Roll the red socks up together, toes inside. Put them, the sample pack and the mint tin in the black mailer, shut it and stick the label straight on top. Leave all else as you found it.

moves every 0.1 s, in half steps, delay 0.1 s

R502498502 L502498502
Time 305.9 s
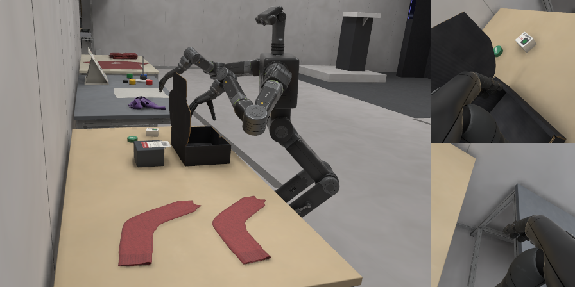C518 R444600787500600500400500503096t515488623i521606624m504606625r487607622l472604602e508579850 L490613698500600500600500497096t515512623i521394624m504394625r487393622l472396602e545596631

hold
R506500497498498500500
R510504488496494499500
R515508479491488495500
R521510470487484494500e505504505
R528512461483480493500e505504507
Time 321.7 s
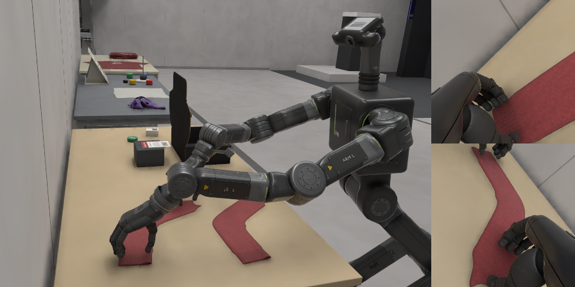C518 R486640536497600498426497433046t515516624i521577626m504577625r488578622l472580609e549602619 L459641464497600500599503514048t515484624i521422625m504422625r488421622l472419609e562596478

R502508502 L505508503
R502510502 L504508501
R502510502 L502508502
R502510502 L502508502
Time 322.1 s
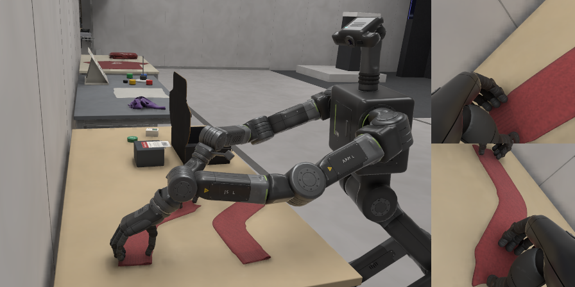C518 R486642536497600498426496433046t515516624i521577626m504577625r488578622l472580609e549603619 L459643464497600500599503514048t515484624i521422625m504422625r488421622l472419609e562597479

R503510504 L503508504
R502494502 L504496501
R500494502
hold
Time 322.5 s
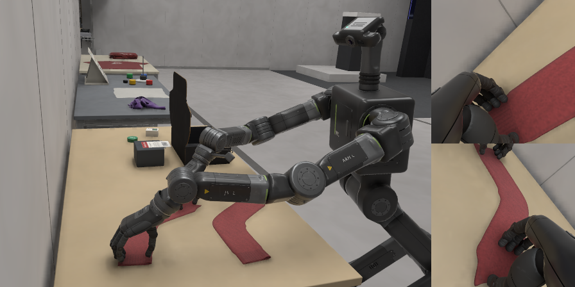C518 R486643536497600498426497432046t515517624i521577626m504577625r488578622l472580609e549603618 L459643464497600500599503514048t515484624i521422625m504422625r488421622l472419609e561597479

hold
hold
hold
hold
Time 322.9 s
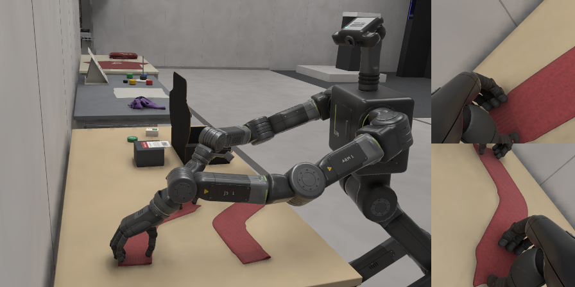C518 R486643536497600498426496433046t515516624i521577626m504577625r488578622l472580609e549603618 L459643464497600500599503514048t515485624i521422625m504422625r488421622l472419609e562597479

R502500502 L502498502t500500501
R502502502 L503500504
R502502502 L503502504
R502502502
R500504502 L502502502
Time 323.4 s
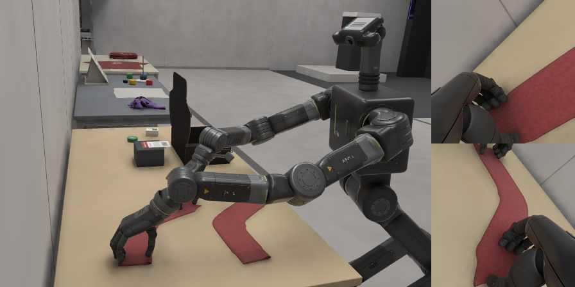C518 R486643536497600498426496433046t515516624i521577626m504577625r488578622l472580609e549603618 L459643464497600500599503514048t515484625i521422625m504422625r488421622l472419609e562597479

Lt501501500
hold
Lt501501499
hold
hold
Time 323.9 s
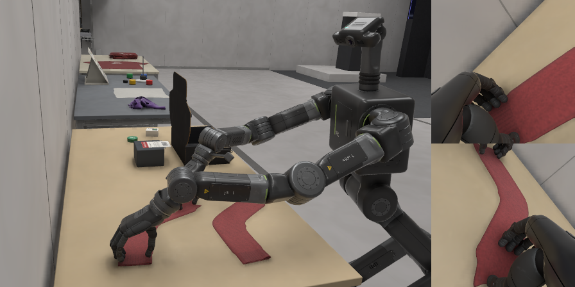C518 R486644536497600498426497432046t515516624i521577626m504577625r488578622l472580609e549603618 L459643464497600500599503514048t515485624i521422625m504422625r488421622l472419609e561597479

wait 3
Rt500503500i500496500m500497500r500496500l500496500 Lt500497500i500503500m500503500r500503500l500503500
R503502504t500505500i500494500m500495500r500495500l500495500 Lt500495500i500505500m500505500r500505500l500505500
Ri500494500m500495500r500495500l500495500 Li500505500r500505500l500505500
Rt500504500i500494500m500495500r500495500l500495500 L502502502i500505500m500505500r500505500l500505500
